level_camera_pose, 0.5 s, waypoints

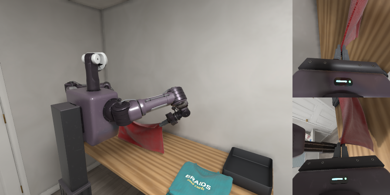R 111 487 1083, -83 54 8, 50 69 52, 3. L -270 483 1405, 28 91 32, -53 42 -73, 3. Base. Camera 779, 0 24 97, 100 0 0
R528622521417554508550569552003 L432621601528591532447542427003 B500500500

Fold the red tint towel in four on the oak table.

R534630528422562511557561556000 L439629609524593527445536424000
